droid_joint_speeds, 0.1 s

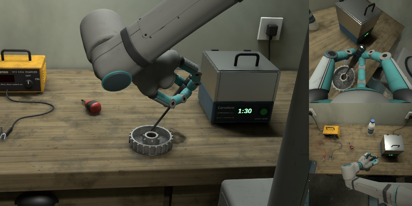R joints -75 1 26 104 -38 92 -109, 331 268 153, 45 -69 -56, -89 -41 -22, 13, tips 0 -26 178, 10 8 173, -5 9 174. Camera -511 474 526, 89 -14 -44, -13 -99 6

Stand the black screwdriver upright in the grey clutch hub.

[-0.01, 0.12, 0.07, -0.03, 0.01, -0.11, 0.10, 1.00, 0.000, 0.000, 0.000, 0.000, 0.000, 0.000, 0.000, 0.000, 0.000]
